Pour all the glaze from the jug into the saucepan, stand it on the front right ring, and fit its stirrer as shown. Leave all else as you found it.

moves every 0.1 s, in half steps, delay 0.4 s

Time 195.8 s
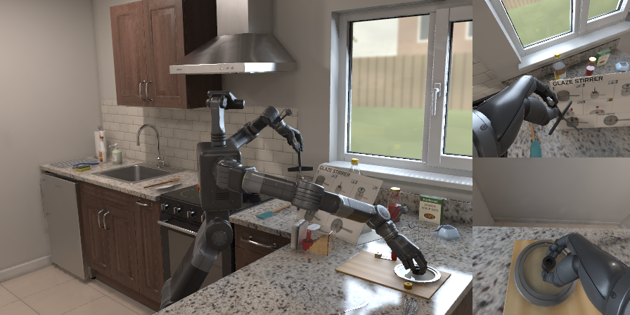C511 R658678620539591515536499407033t516522624i524568626m507571625r490540566l479539560e559607614 L575597779530591470430500428006t515466624i524445625m507444626r490457556l478458551e515583843

Rt500504499i499496499m500498499
Rt501511497i499492498m499496498r500500498l500500498
Rt501518495i499489497m499493497r500500497
Rt501520495i499489497m499491498r500500497l501500497
Rt501519495m500492498r500500497 Lt502492498m499504498
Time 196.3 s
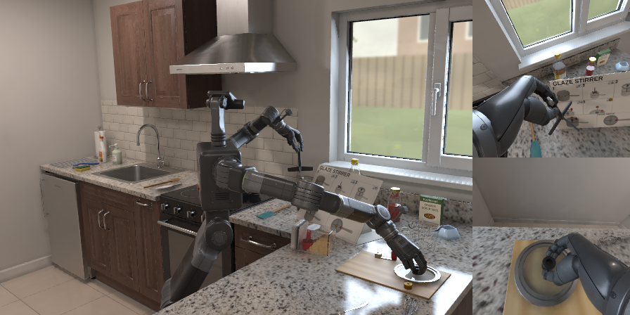C511 R658678619540591515536499407029t515524625i524568626m507567625r490540566l479539560e559607614 L574597779530591470430500428006t515466624i524445625m507444626r490457556l478458551e515583843

Rr500500497l501501497
Rt502518495i498489497r500500497
Rr500500497l500500498
Rr500500497l500500498
hold
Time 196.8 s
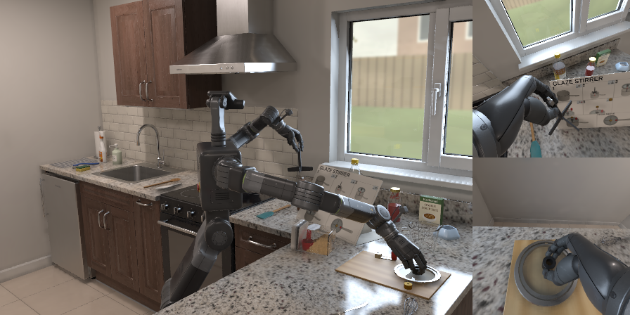C511 R658678620539591515536499407025t515527624i525566626m506567625r490540562l479539556e559607614 L574597779530591470430500428006t515466624i524445625m506444625r490457556l478458551e515583843

hold
Rr500501498l500501498
hold
hold
Rr499501499l500501499
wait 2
Rr500502499
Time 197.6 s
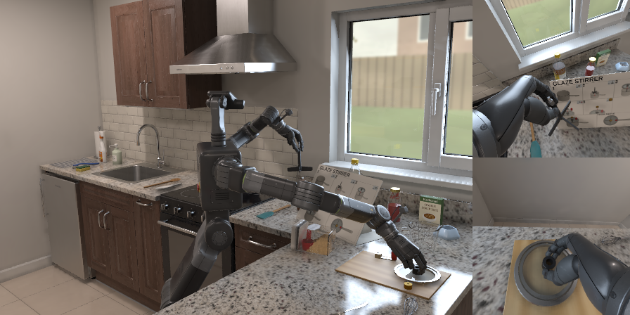C511 R658678620539591515536500407025t515527624i524566626m507567624r490541557l478541551e559607614 L574597779530591470430500428006t515466624i524445625m506445625r490457556l478458551e515583843

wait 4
R498488502
R496472502
R496450504t502515496i498490497m499493498
R492434508500498498500t502513497i498491498m500494499
R477424527500492500500e479460473
R457420548500484500500t502516496m500493498e474458465
R444426565500480500500t502518495i499489497m499492497e468462462
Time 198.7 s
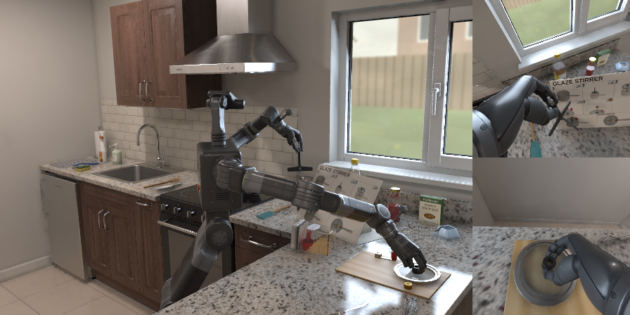C511 R658676620539591515536500407025t515527624i524566626m506567625r490543555l478542550e559606613 L575597779530591470430499428006t515466624i524445625m506445625r490457556l478458551e515583843

R438432571500478500500t502519495e470470468 Lt501493498
R438432575500478500500e471474472
R436438575500476502500e473474477
R436436577502476502500
R436436577502476500500
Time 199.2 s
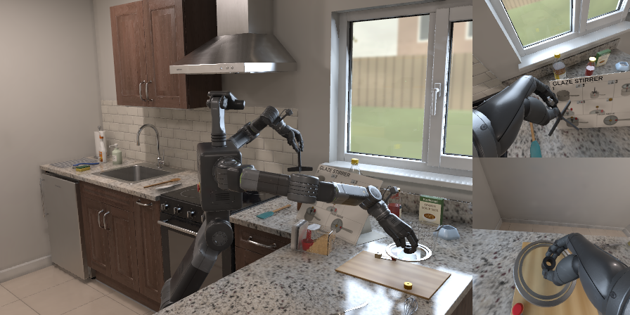C511 R651659628538591518545500410025t515526624i524566626m506566625r490543555l478542550e553598605 L574597779530591470430500428006t515466624i524445625m506445625r490457556l478458551e515583843

R438434575500476500500
R436434575500476500500
R436434577500476502500
R436434577500476502500e498472502
R438436575500476500500e502466508
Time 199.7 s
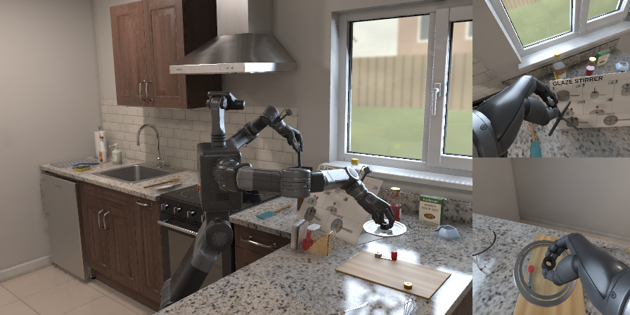C511 R635643648534591526561500421025t515527624i525565626m505566625r490543555l478542550e547591600 L575597779530591470430500428006t515466624i524446625m506445625r490457556l478458551e515584843

R438434575502476500500
R438438573502476502500
R442442567500478502500
R455452554500484500500
R468466538500488500500
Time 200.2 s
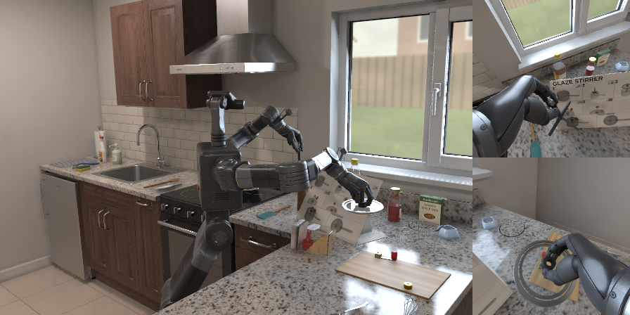C511 R619627667528591532576499435025t515527624i525565626m505566625r490543555l478542550e545585600 L575597779530591470430500428006t515466624i524446625m506445625r490457556l478458551e515583843

R481480521
hold
Lt500493498
hold
hold
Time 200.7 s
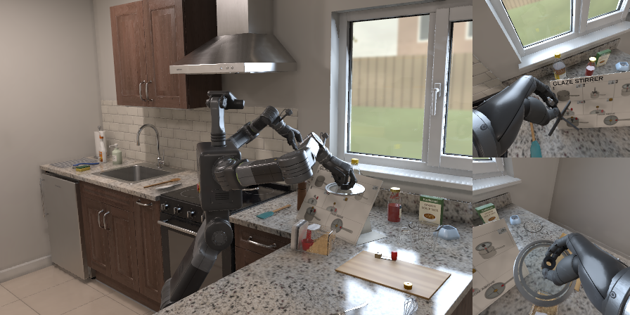C511 R606614682522591536586500449025t515527624i525565626m505566625r490543555l478542550e548579603 L574597780530591470431499428006t515466624i524446625m506445625r490457556l478458551e515583843

hold
Rt501518495i497489497m501492497
hold
hold
hold
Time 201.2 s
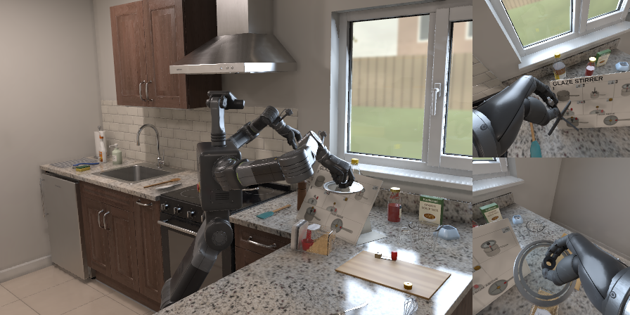C511 R606614683521591536586500450025t515527624i525565626m505566625r490543555l478542550e548578604 L575597779530591470430500428006t514466624i524446625m506445625r490457556l478458551e515583843

hold
hold
hold
hold
hold
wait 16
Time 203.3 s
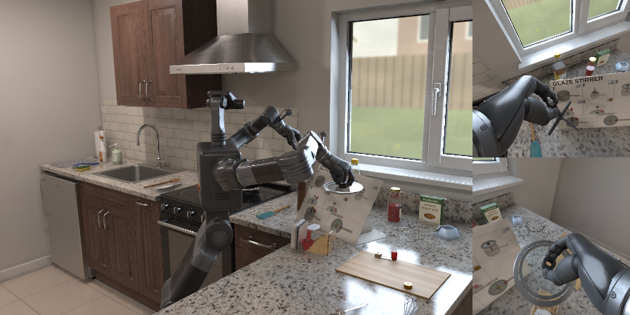C511 R606614683521591536586500450025t515526624i524566626m507566625r490543555l478542550e548579604 L575597779530591470430500428006t514466624i524446625m506445625r490457556l478458551e515583843

hold
hold
hold
hold
hold
hold
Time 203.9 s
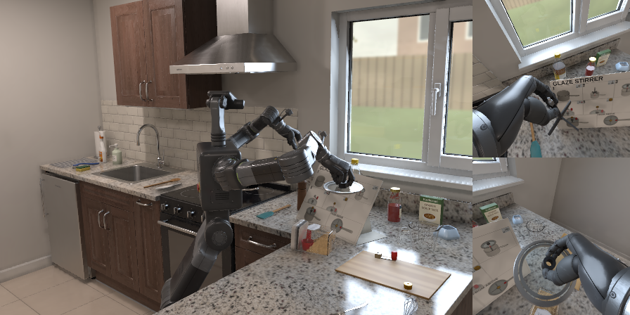C511 R606614683521591536586500450025t515526624i524566626m507566625r490543555l478542550e548579604 L575597779530591470430500428006t514466624i524446625m506445625r490457556l478458551e515583843

hold
hold
hold
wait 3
B498501501
B492506505
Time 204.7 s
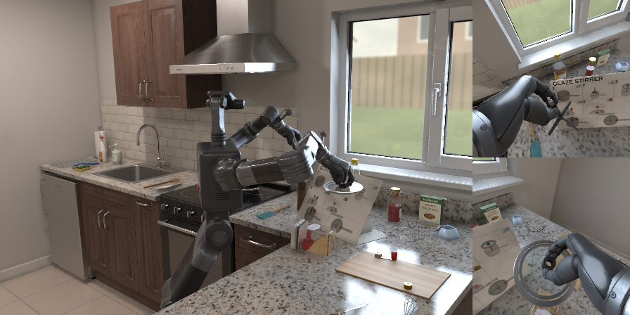C511 R606614683521591536586500450025t515526624i524566626m507566625r490543555l478542550e548579604 L575597779530591470430500428006t514466624i524446625m506445625r490457556l478458551e515583843

B482514511
R490494503 B470523517
B460530522
B453535526
B450537529
B449538530
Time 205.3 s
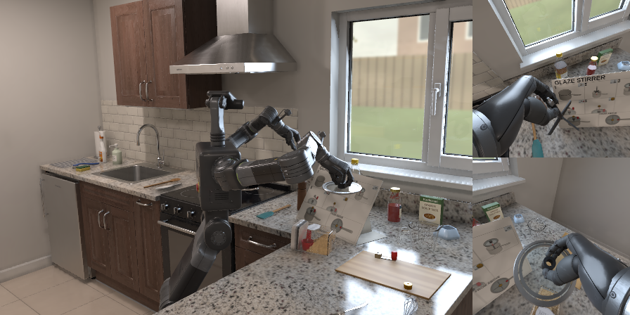C511 R604615686520591537587501451025t515526624i524566626m507566625r490543555l478542550e546579607 L572597781530591471432499427006t514466624i524446625m506445625r490457556l478458551e509583845

B450537529
B455533526
R500498496 B463528521
B471522516
B481514511
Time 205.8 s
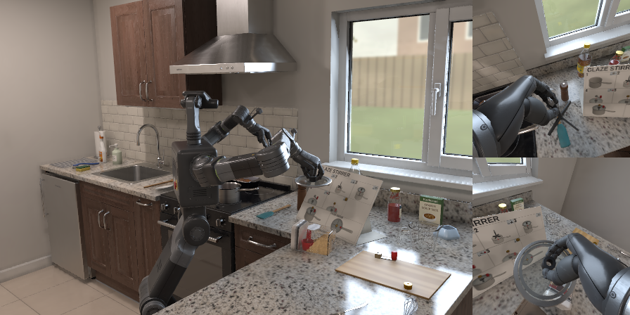C511 R577613712517591538591500459025t515526624i524566626m507566625r490543555l478542550e529579627 L536596805534590474439500421006t514466624i524446625m506445625r490457556l478458551e470583861

B493506506
B499504509
B499509521
B496516536
B493523550
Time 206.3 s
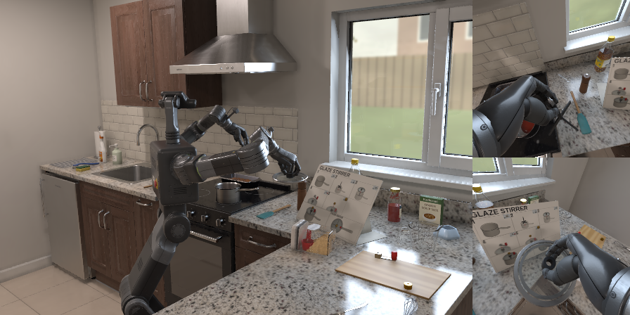C511 R557613730515591539594499466025t515526624i524566626m507566625r490543555l478542550e515579641 L509596819536590476445500417006t514466624i524446625m506445625r490457556l478458551e441583870

Lt502492498 B491528560
B490532570
B490534574
B490534576
B490533573
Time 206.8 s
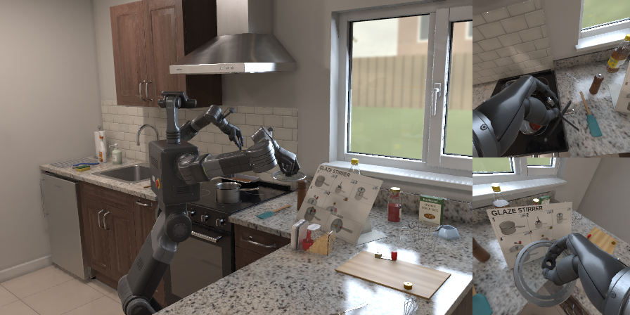C511 R557615746510591541597501475025t515526624i524566626m507566625r490543555l478542550e521578655 L500597830537591480453500412006t514466624i523446625m506445625r490457556l478458551e423583876

B490532571
B491528562
B493524552
Rt500518495i499490497 B495518540
B497512526
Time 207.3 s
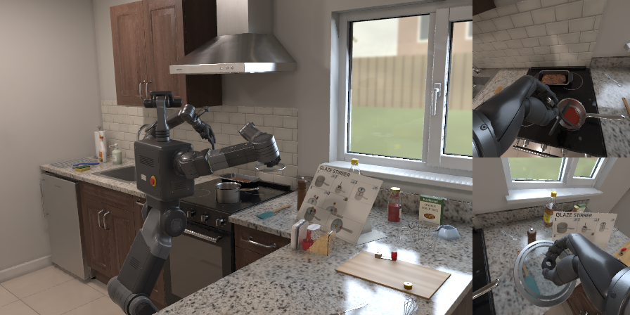C511 R538614793499591542600500501025t515526624i524566626m507566625r490543555l478542550e529579695 L461597860541591490478499403006t515466624i524446625m506445625r490457556l478458551e377583883

hold
hold
hold
hold
Rt503518495m499491496
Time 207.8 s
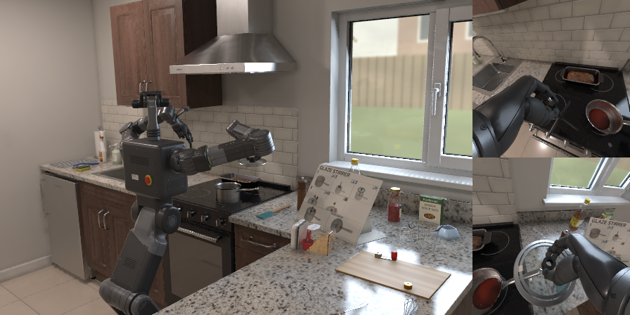C511 R518614821492591541598500519025t514526624i524565626m507566625r490543555l478542550e528579722 L432597873543590497495499400006t515466624i524446625m506445625r490457556l478458551e346583881

hold
hold
hold
hold
hold
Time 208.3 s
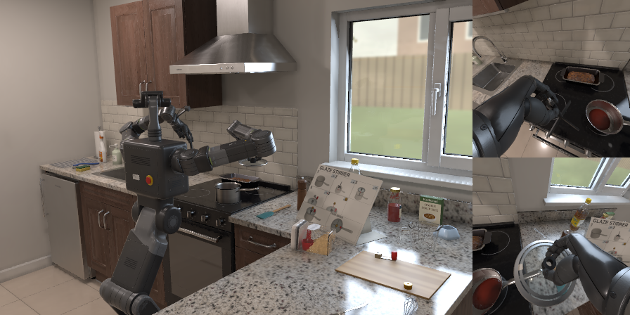C511 R520614820492591541598500519025t514527624i524565626m507567625r490543555l478542550e528579723 L433597872542591498495500400006t515466624i524446625m506445625r490457556l478458551e346583881

hold
hold
hold
hold
hold
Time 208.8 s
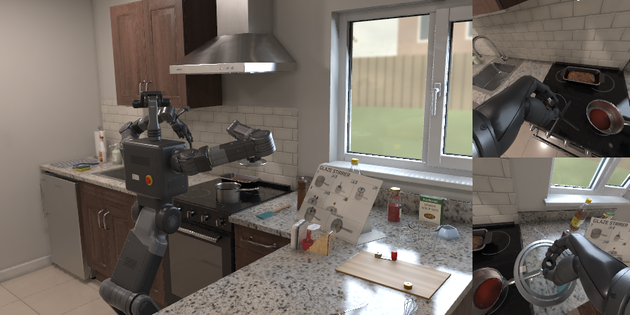C511 R519614820492591541598500519025t515526624i524565626m506566625r490543555l478542550e528579723 L432597873542591497495500400006t515466624i524446625m506445625r490457556l478458551e345583881

hold
hold
hold
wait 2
Lt500493498
hold
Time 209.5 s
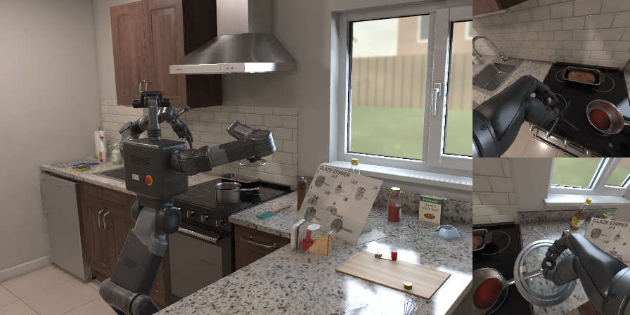C511 R519614820492591541598500519025t515526624i524565626m506566625r490543555l478542550e528579723 L432597873542591497495500400006t515466624i524446625m506445625r490457556l478458551e345583881

hold
hold
hold
hold
hold
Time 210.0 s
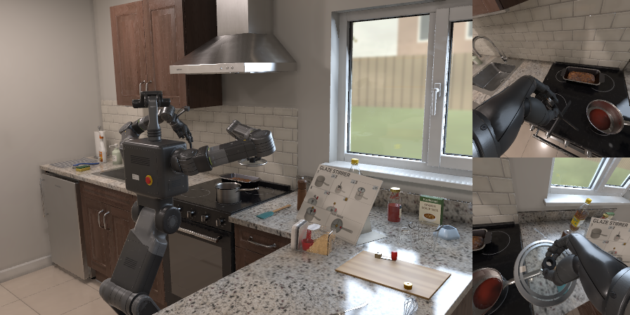C511 R519614820492591541598500519025t515526624i524565626m506566625r490543555l478542550e528579723 L432597873542591497495500400006t514466624i524446625m506445625r490457556l478458551e345583881

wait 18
Lt502492498
hold
hold
R492502500500498500500 L510504497500508500500
R482506503498496498500 L524510495502516500500
R474512505498496498500 L538518492502526500500
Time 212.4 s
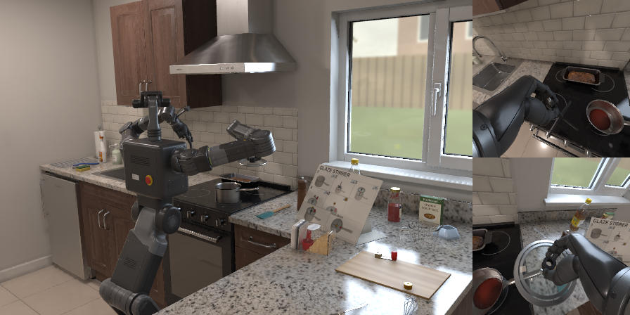C511 R519614820492591541598500519025t515526624i524565626m506566625r490543555l478542550e528579723 L432597873542591497495500400006t514466624i524446625m506445625r490457556l478458551e345583881

R472514506498494498500 L549524491502534500500
R468518506496492498500t503518495i498490497m500493498 L555528491504538500500
R464520508496492498500 L557528491504538500500
R460522508496492498500 L559528491504538500500
R458522508496492498500 L559528489504538500500
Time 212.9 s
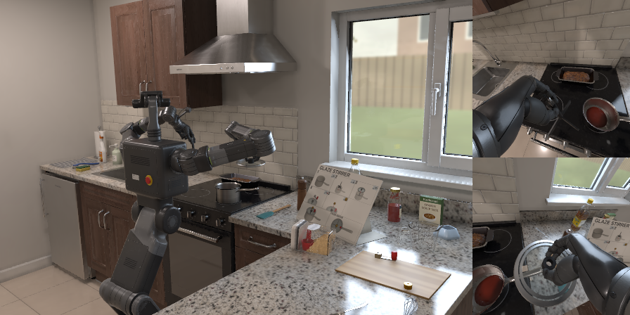C511 R516615821492591540598499521025t515526624i524565626m506566625r490543555l478542550e528579724 L437599872541591494485500401006t515466624i524446625m506445625r490457556l478458551e347585882

R462520508496492498500 L559528489504538500500
R466518508496492498500 L559528489502538500500
R470514506498492498500e497494524 L559528489502540500500e530516504
R472512503498494498500 L559528489504540500500
R478508503498496498500 L557526487504538498500
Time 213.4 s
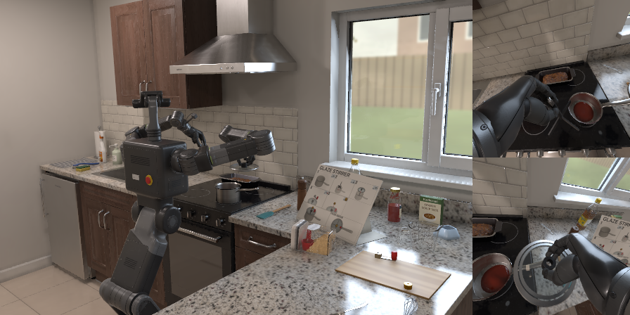C511 R507622823491593537596498527025t515526624i524565626m506566625r490543555l478542550e528579731 L452607869536592483453503412006t515466624i524446625m506445625r490457556l478458551e353591884

R482508501 L559528487502538500500
R488504501500498500500 L559528489502538500500
L559530489504538500500
L557532487504538498500
L555536489504536500500
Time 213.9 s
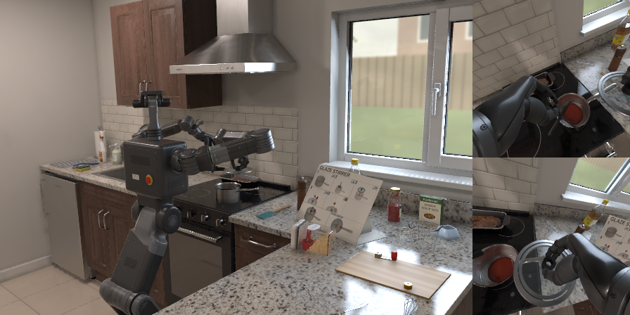C511 R500626825491594534594497533025t516526624i524565626m506566625r490543555l478542550e528578737 L467615867528593474425504434006t515466624i524446625m506445625r490457556l478458551e362595885

Rt501518495 L538540492502526500500
L520544495502514500500
R498496498 L506530498
L500512498
L498498498500500498500
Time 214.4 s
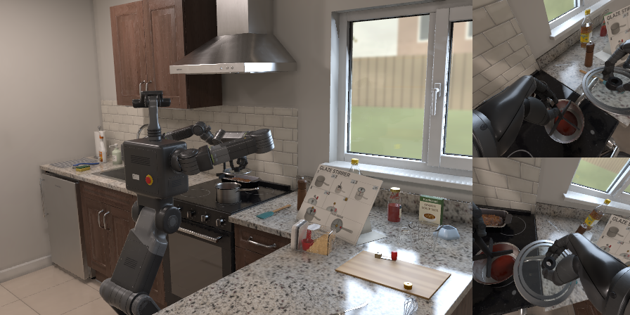C511 R499627826491594533594497534025t516526624i524565626m506566625r490543555l478542550e528578739 L482624864517593469407504462006t515466624i524446625m506445625r490457556l478458551e376601884

hold
hold
hold
Lt500493498
L496498498
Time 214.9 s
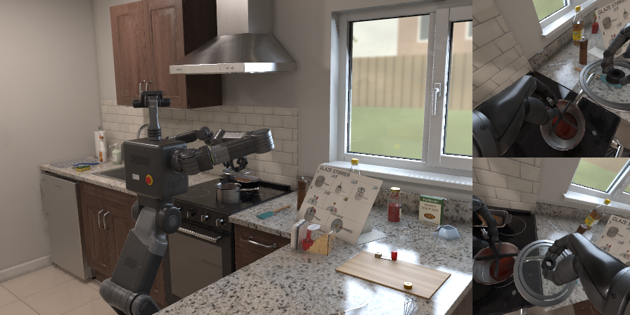C511 R499627826491594533594497534025t515526624i524565626m506566625r490543555l478542550e528578738 L485630863515594468405505469006t515466624i524446625m506445625r490457556l478458551e379605883

hold
hold
hold
hold
hold
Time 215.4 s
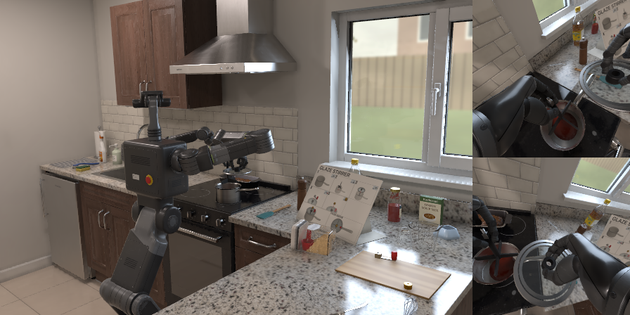C511 R499627826491594533594497534025t515526624i524565626m506566625r490543555l478542550e528578738 L485630863515594468405505469006t514466624i524446625m506445625r490457556l478458551e378605883

hold
hold
hold
hold
hold
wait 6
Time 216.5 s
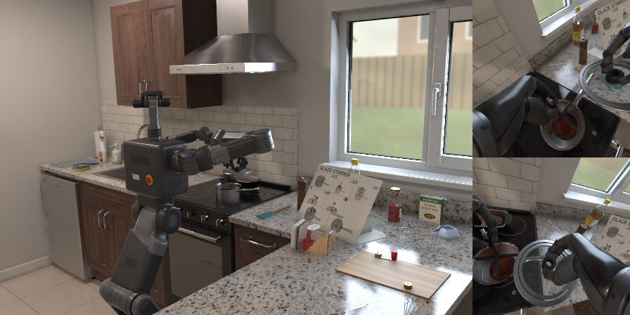C511 R499627826491594533594497534025t515526624i524565626m506566625r490543555l478542550e528578738 L485630863515594468405505469006t514466624i524446625m506445625r490457556l478458551e378605883

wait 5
Rt500518495m500492497
hold
hold
hold
hold
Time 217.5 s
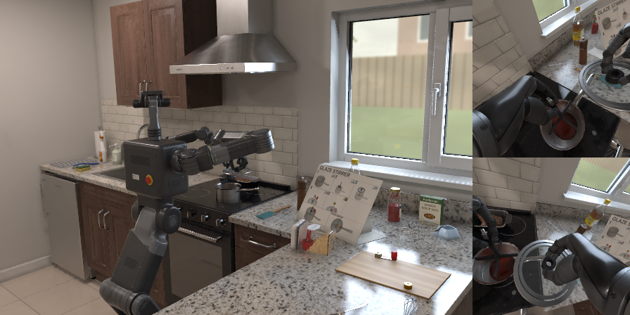C511 R499627826491594533594497534025t515526624i524565626m506566625r490543555l478542550e528578738 L485630863515594468405505469006t514466624i524446625m506445625r490457556l478458551e378605883

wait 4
Lt502492498
Rt502518495 L496498500
L496518502502500502500
L496544506504500504500
L496568504e498526498
L498580502e492532498
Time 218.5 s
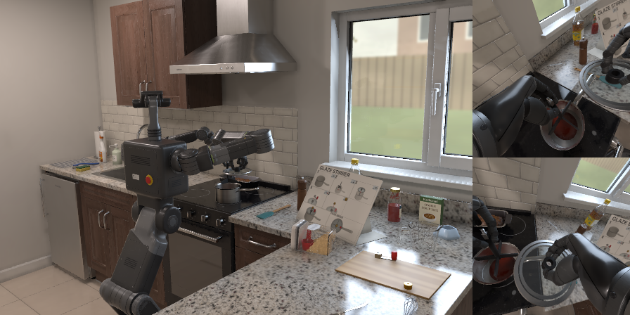C511 R499627826491594533594497534025t514526624i524565626m506566625r490543555l478542550e528578738 L485630863515594468405505469006t515466624i524446625m506445625r490457556l478458551e378605883

L498578500
L498560498
L496542498
L498530498
L498524500
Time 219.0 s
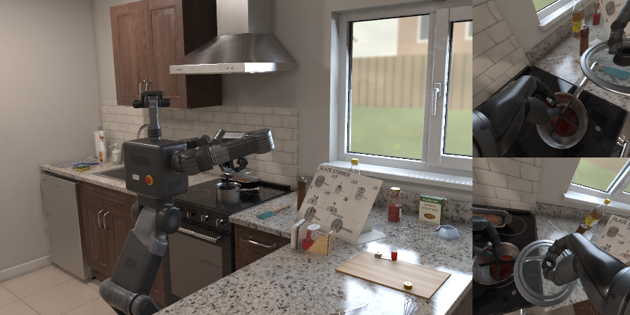C511 R499627826491594533594497534025t514526624i524565626m506566625r490543555l478542550e528579738 L484645865513594470405503469006t515466624i524446625m506445625r490457556l478458551e377610883

L498524498
Rt503518495 L498516498
hold
hold
hold
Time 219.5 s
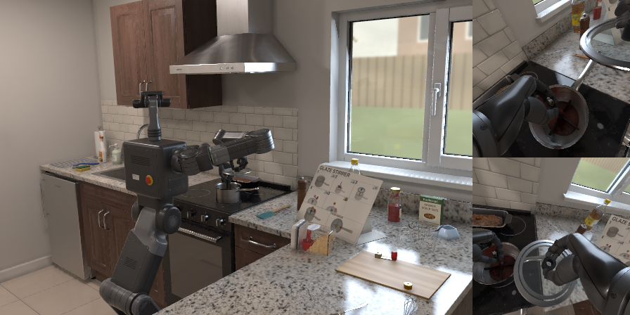C511 R499627826491594534594497534025t514526624i524565626m506566625r490543555l478542550e528579738 L484656864513594470405503469006t515466624i524446625m506445625r490457556l478458551e377616882

hold
hold
hold
hold
Lt500493498
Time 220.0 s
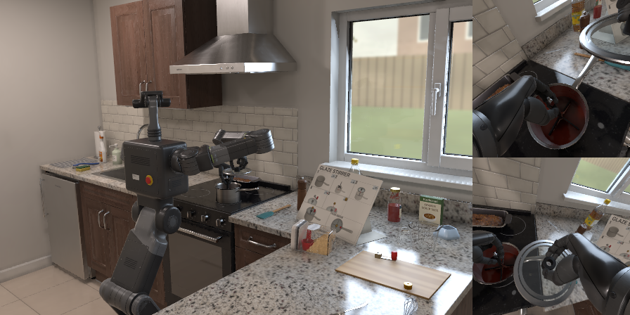C511 R499627826491594533594497534025t515526624i524565626m506566625r490543555l478542550e528579738 L484657864513594470405504469006t515466624i524446625m506445625r490457556l478458551e376617882

hold
hold
hold
hold
hold
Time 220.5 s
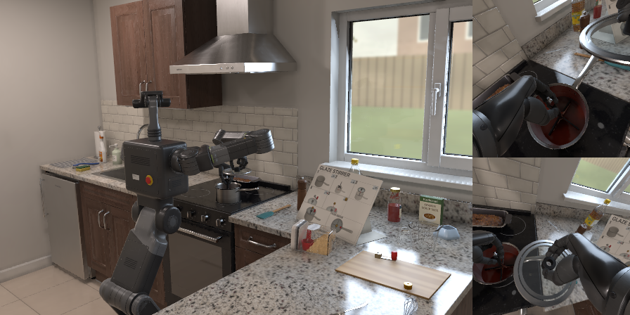C511 R499627826491594533594497534025t515526624i524565626m506566625r490543555l478542550e528579738 L484657864513594470405504469006t515466624i524446625m506445625r490457556l478458551e376617882

hold
hold
hold
hold
hold
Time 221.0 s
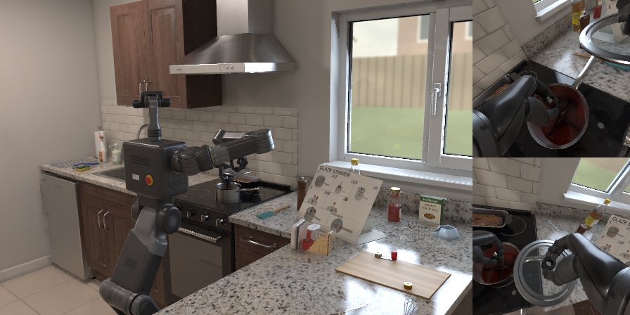C511 R499627826491594533594497534025t515526624i524565626m506566625r490543555l478542550e528579738 L484657864513594470405504469006t515466624i524446625m506445625r490457556l478458551e376617882

hold
hold
hold
hold
hold
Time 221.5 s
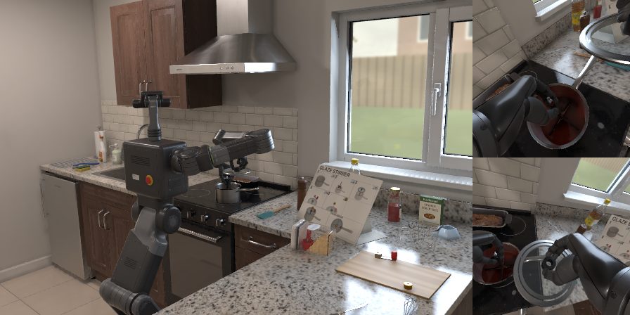C511 R499627826491594533594497534025t515526624i524565626m506566625r490543555l478542550e528579738 L484657864513594470405504469006t515466624i524446625m506445625r490457556l478458551e376617882

hold
hold
hold
hold
hold
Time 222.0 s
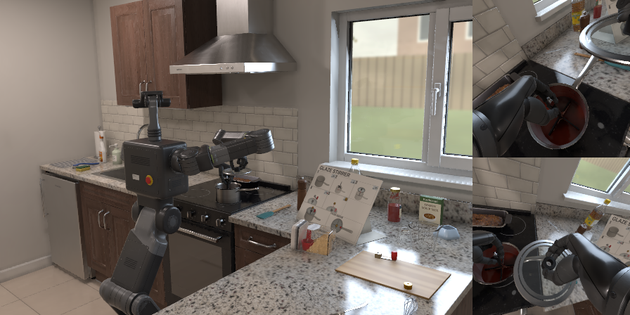C511 R499627826491594533594497534025t515526624i524565626m506566625r490543555l478542550e528579738 L484657864513594470405504469006t515466624i524446625m506445625r490457556l478458551e376617882

hold
hold
hold
hold
hold
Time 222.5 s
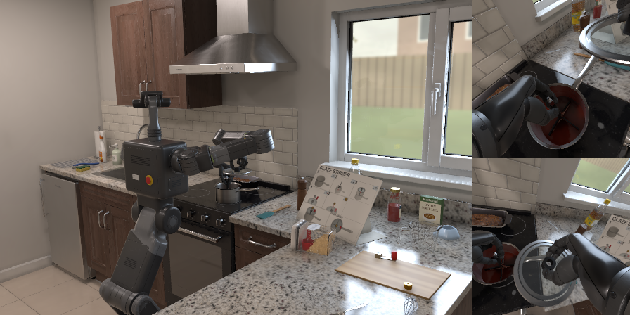C511 R499627826491594533594497534025t515526624i524565626m506566625r490543555l478542550e528579738 L484657864513594470405504469006t515466624i524446625m506445625r490457556l478458551e376617882

hold
hold
hold
hold
hold
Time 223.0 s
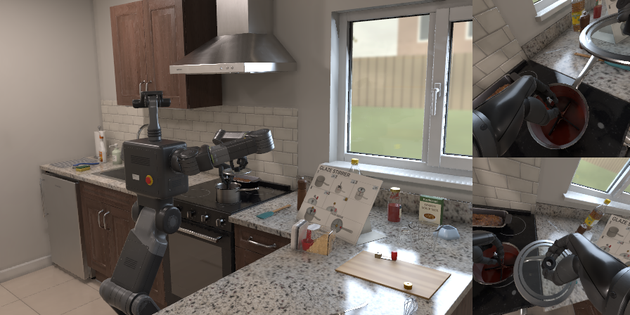C511 R499627826491594533594497534025t515526624i524565626m506566625r490543555l478542550e528579738 L484657864513594470405504469006t515466624i524446625m506445625r490457556l478458551e376617882

hold
hold
hold
Lt500496499i499502499m500502499
Lt499500500i500501500m500501500
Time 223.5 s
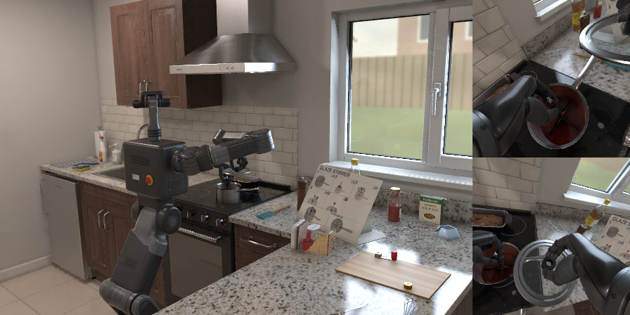C511 R499627826491594533594497534025t515526624i524565626m506566625r490543555l478542550e528579738 L484657864513594470405504469006t515466624i524446625m506445625r490457556l478458551e376617882

Lt500501500i500499500m500499500
Lt500502500i500498500m500498500
Lt500502500i500498500m500497500
Rt501518495 Lt500503500i500497500m500497500
Lt500508500i500489500m500490500r500501504l501502502
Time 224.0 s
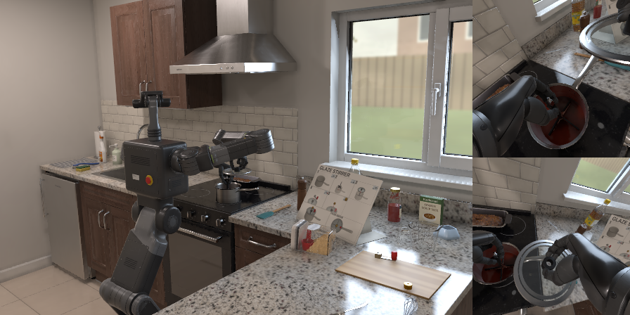C511 R499627826491594533594497534025t515526624i524565626m506566625r490543555l478542550e528579738 L484657864513594470405504469008t514467624i524445626m506444625r490457556l478458551e376617882

Lt501507500i500489500m500490500l500501503
Lt501504500r500502507l501502505
hold
L498498500m501499500r500499503
Lr500500502l500500502
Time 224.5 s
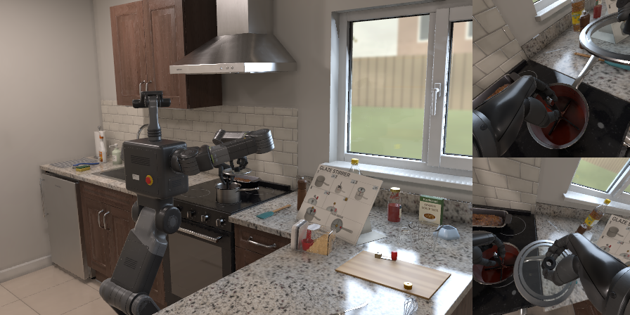C511 R499627826491594533594497534025t515526624i524565626m506566625r490543555l478542550e528579738 L484657864513594470405503469022t514473624i524437626m506437625r490458558l478459552e376617882

Lr500500502
Ll500500502
hold
R498496498 Lr500501501
R494496508 L498484498l501500501
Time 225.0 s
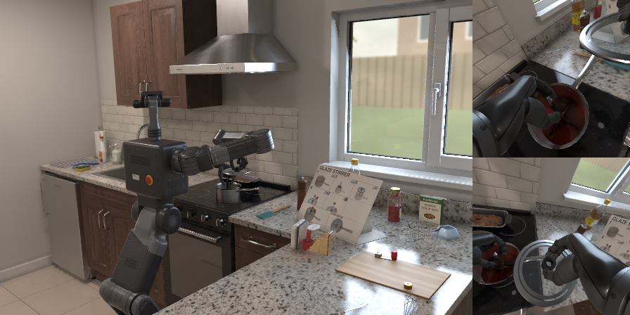C511 R499627826491594533594497534025t515526624i524565626m506566625r490543555l478542550e528579738 L484657865513594470405503469029t515476624i524432626m507431625r490459564l478460557e376617882

R489498523 L498460498
R482502541 L498436498
R479502555 L498426500e506460506
R475502563 L480426505
R472504567e478494571 L447434513
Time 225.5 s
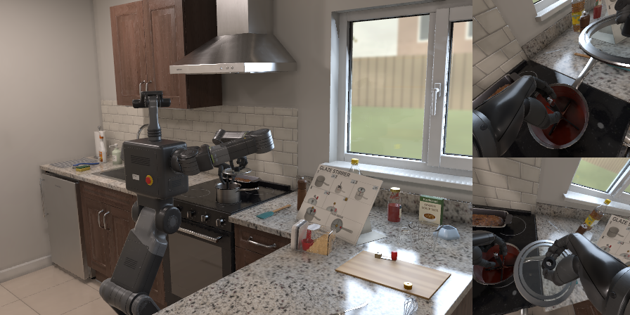C511 R498627827491594533594497534025t515526624i524565626m506566625r490543555l478542550e528578739 L484655864513594470405503469029t515476624i524432626m507431625r490460566l479461559e376617882

R470504571e472494575 L428446532
R468502572 L431458558
R470502573 L453470584
R474506571500500500500 L481480599
R479512565 L502482604
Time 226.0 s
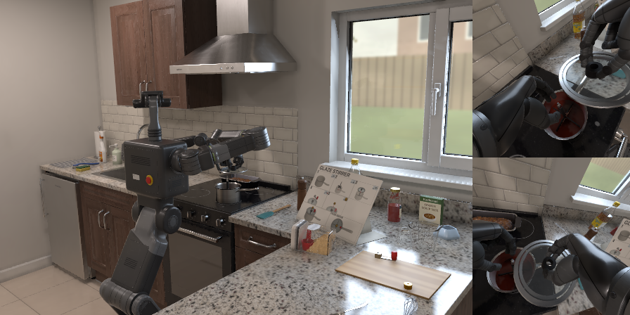C511 R493629842490594533594498534025t515526624i524565626m506566625r490543555l478542550e524578755 L478639866513595470405504468029t515476624i524432626m507431625r490460566l479461559e373608884

R481518551 L509484599
R486522533e480508533 L510484583
R493526512 L505486562
R498518498 L504490538
R500510494 L501496516
